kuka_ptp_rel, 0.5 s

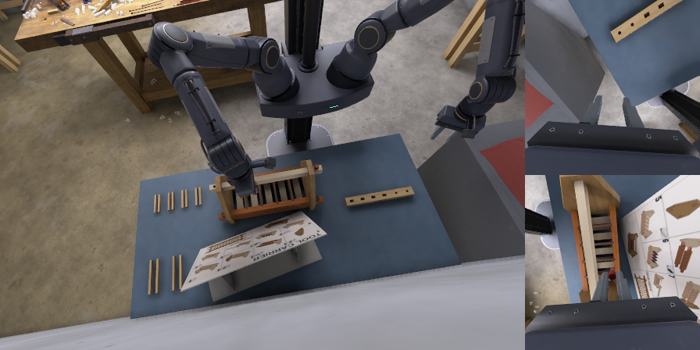R joints 44 40 51 87 -44 72 -73, 501 -299 248, 0 14 -99, 100 0 0, 13. L joints 41 27 28 105 -41 52 -25, 421 358 192, 0 0 -100, -58 -82 0, 37. Torso joints 589. Base. Camera 794 -241 947, -43 -3 -90, 15 98 -10

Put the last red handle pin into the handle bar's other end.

R: PTP_REL {A1 15.62, A2 -5.02, A3 3.02, A4 -6.15, A5 4.34, A6 5.79, A7 -18.91}
R: GRIP(0.0)
L: PTP_REL {A1 -0.03, A2 0.07, A3 -0.02, A4 -0.07, A5 -0.02, A6 0.03, A7 0.02}
